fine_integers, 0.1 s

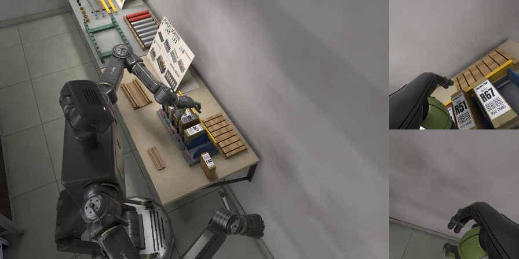R 521 -322 263, 2 1 -100, 100 1 2, 26, tips 15 26 125, 24 67 125, 6 67 125, -10 40 66, -22 39 59. L 420 291 190, 7 0 -100, -95 -30 -6, 96, tips 12 16 121, 21 -107 124, 4 -110 125, -9 -38 59, -20 -38 54. Base. Camera 249 -611 1326, 13 58 -81, 98 -20 1
52072,-32213,26273,22008,22308,280,2585,1499,2616,12453,2405,6699,12537,643,6703,12491,-974,4018,6597,-2154,3914,5934,42037,29113,19028,-25025,18262,-804,9600,1235,1574,12133,2142,-10717,12364,421,-11004,12480,-929,-3798,5888,-2028,-3817,5406,0,0,0

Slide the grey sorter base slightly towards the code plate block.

52075,-32193,26280,22008,22307,273,2570,1504,2568,12443,2401,6778,12540,645,6697,12494,-977,4025,6558,-2135,3914,5937,42037,29127,19033,-25021,18267,-793,9569,1292,1546,12176,2152,-10994,12239,455,-11028,12467,-968,-3853,5824,-1956,-3809,5444,2,-6,-1
